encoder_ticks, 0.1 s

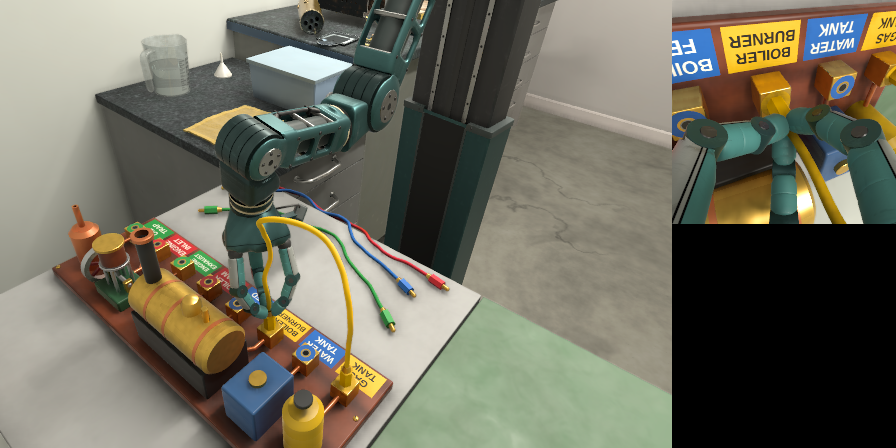R joints -9 27 74 -12 -108 -59, 536 103 83, 19 41 -89, 38 81 45, 1, tips 0 -5 148, 9 5 152, -10 6 151. Torso joints 833. Base. Camera 806 468 581, -59 -53 -61, -69 72 5
1951,2357,2886,1917,814,1372,1,0,-5,148,9,5,152,-10,6,151,833,0,0,2048

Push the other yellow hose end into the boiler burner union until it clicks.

1947,2357,2865,1914,829,1378,35,0,18,133,-26,-15,119,25,-15,120,832,0,0,2048
